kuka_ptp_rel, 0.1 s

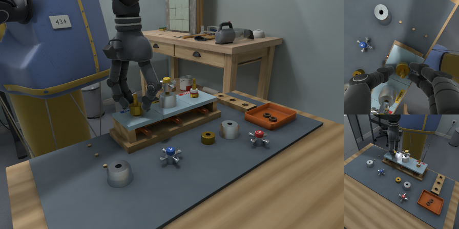R joints 123 38 -118 133 -68 15 1, 558 -161 937, -1 0 -100, -100 -1 1, 37, tips 0 -31 177, 15 28 178, -15 29 178. Torso joints 597. Camera 941 -592 1165, -48 76 -43, 85 52 -3

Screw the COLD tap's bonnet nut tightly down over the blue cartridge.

PTP_REL {A1 0.30, A2 -0.22, A3 -0.45, A4 -0.07, A5 0.37, A6 0.09, A7 -10.08}
